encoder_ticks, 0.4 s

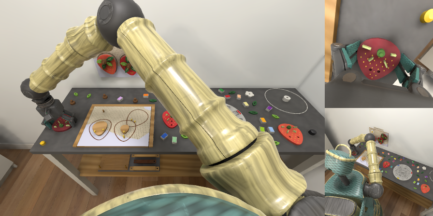R joints 114 -12 46 75 133 56 77, 748 262 7, 0 -1 -100, 24 97 -1, 100. Torso joints 561. Base. Head -22 46. Camera 125 -30 611, 64 -26 -72, -37 -93 0
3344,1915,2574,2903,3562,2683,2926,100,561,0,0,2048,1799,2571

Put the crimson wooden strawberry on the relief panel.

3360,1922,2586,2907,3567,2699,2924,90,561,0,0,2048,1799,2571
